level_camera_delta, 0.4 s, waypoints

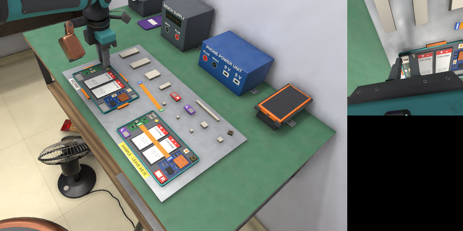R -186 523 682, 0 100 0, 64 0 -77, 21. Camera 561, 6 75 66, 100 -8 0

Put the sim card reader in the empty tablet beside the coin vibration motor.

R500510499500501500498
